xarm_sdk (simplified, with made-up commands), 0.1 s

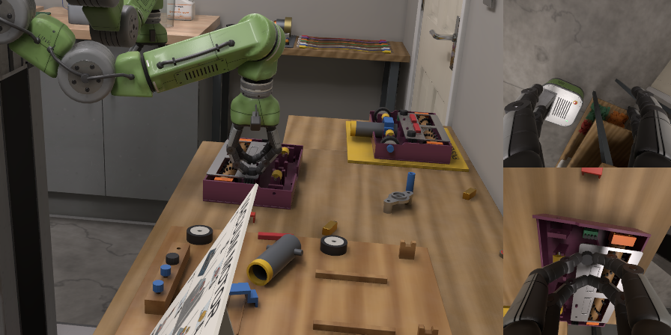R 444 -71 64, -2 14 -99, -99 -14 0, 12, tips 19 -14 146, 18 15 146, -18 5 142, -18 -4 142. L 90 529 85, 0 0 -100, 92 39 0, 126, tips 18 74 147, 18 -74 147, -18 -74 147, -18 74 147. Base. Camera 557 -1329 524, -9 93 -35, 99 11 4
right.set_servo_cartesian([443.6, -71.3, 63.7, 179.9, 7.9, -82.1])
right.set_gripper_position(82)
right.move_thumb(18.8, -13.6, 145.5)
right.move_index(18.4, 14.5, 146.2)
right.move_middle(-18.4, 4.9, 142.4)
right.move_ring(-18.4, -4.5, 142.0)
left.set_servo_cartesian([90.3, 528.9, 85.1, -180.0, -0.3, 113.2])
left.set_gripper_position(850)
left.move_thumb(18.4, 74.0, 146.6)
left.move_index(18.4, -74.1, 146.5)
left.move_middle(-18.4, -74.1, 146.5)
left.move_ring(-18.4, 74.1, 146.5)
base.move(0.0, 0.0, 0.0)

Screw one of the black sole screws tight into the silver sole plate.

right.set_servo_cartesian([452.2, -72.4, 64.3, 179.9, 7.8, -110.1])
right.set_gripper_position(1)
right.move_thumb(18.6, 16.4, 127.4)
right.move_index(18.4, -29.5, 115.8)
right.move_middle(-18.4, -27.6, 118.9)
right.move_ring(-18.4, 27.6, 118.6)
left.set_servo_cartesian([90.1, 528.9, 84.5, -180.0, -0.1, 113.2])
base.move(0.0, 0.1, 0.0)
